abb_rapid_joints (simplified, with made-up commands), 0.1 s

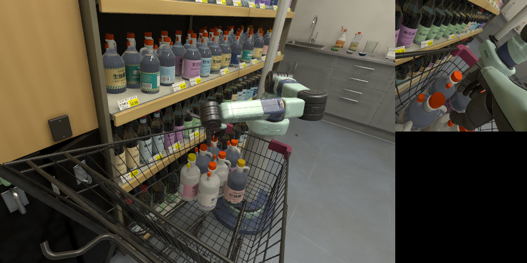R joints 5 84 -82 79 44 106 117, 306 -368 786, -11 5 -99, -91 40 12, 38, tips 15 20 124, 21 73 125, 4 73 125, -12 75 122, -28 76 109. Camera 1114 -529 1311, -85 10 -51, 6 99 9
MoveAbsJ [5.5,84.0,-82.3,79.1,44.3,105.6,116.7], v10, fine, tool0;
g_MoveTo 38.3;
Set_thumb [14.9,19.9,124.3];
Set_index [20.7,73.2,125.0];
Set_middle [3.9,73.3,124.9];
Set_ring [-12.4,74.6,121.6];
Set_little [-27.6,76.1,109.2];

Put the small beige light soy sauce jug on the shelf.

MoveAbsJ [5.8,84.0,-81.3,79.0,44.3,105.0,117.5], v40, fine, tool0;
g_MoveTo 38.9;
Set_thumb [15.5,19.4,124.5];
Set_index [20.7,73.4,125.0];
Set_middle [3.9,73.5,125.0];
Set_ring [-12.4,74.5,121.6];
Set_little [-27.5,76.9,109.2];
